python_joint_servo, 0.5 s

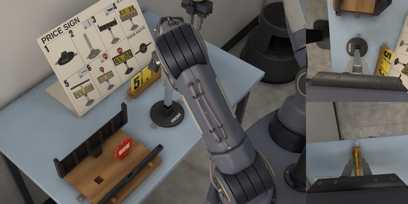R joints 20 50 17 62 -35 70 -87, 598 -342 104, 0 0 -100, -100 0 0, 27. L joints -24 42 9 93 -27 60 -42, 449 0 147, 0 0 -100, 100 0 0, 19. Torso joints 531. Base. Camera -99 715 1086, 43 -50 -75, -76 -65 0
right.servo_j([0.345, 0.869, 0.291, 1.081, -0.609, 1.219, -1.517])
right.gripper.move(0.027)
left.servo_j([-0.424, 0.731, 0.152, 1.619, -0.469, 1.039, -0.731])
left.gripper.move(0.019)
torso.move(0.531)
base.move(0.000, 0.000, 0.000)

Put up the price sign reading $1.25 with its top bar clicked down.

left.servo_j([-0.420, 0.736, 0.149, 1.627, -0.473, 1.025, -0.730])
left.gripper.move(0.000)
